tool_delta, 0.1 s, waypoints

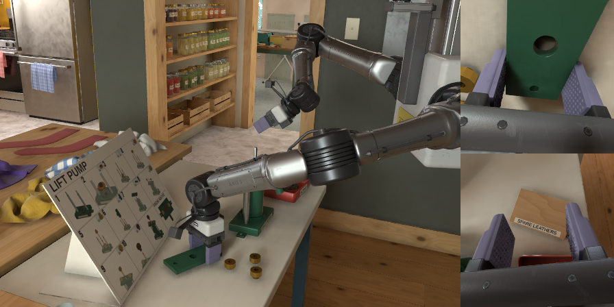R 117 404 1435, -73 62 29, 37 0 93, 57. L -48 610 974, 0 100 0, -62 0 78, 60. Base. Camera 617, 1 33 94, 100 -3 0

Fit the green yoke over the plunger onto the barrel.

L486501439500501499490 B499500500
